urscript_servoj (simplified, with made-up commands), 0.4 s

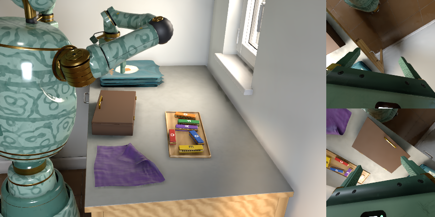R joints 118 26 -97 113 -106 102 -126, 406 -67 1031, 0 0 -100, 0 100 0, 110. L joints -14 119 25 124 138 -90 69, 391 339 1033, 0 0 -100, 0 100 0, 110. Torso joints 288. Base. Camera -654 -1116 1617, 72 52 -47, 61 -79 4
right: servoj([2.0602, 0.4499, -1.6917, 1.9802, -1.8450, 1.7833, -2.1972])
right: rq_move(0)
left: servoj([-0.2403, 2.0684, 0.4397, 2.1574, 2.4124, -1.5657, 1.2075])
left: rq_move(0)
set_torso([0.288])
set_base([0.000, 0.000, 0.0000])

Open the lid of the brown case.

right: servoj([2.0603, 0.4514, -1.6913, 1.9819, -1.8454, 1.7826, -2.1966])
left: servoj([-0.2410, 2.0705, 0.4403, 2.1575, 2.4132, -1.5655, 1.2084])
set_base([0.002, -0.008, 0.0403])
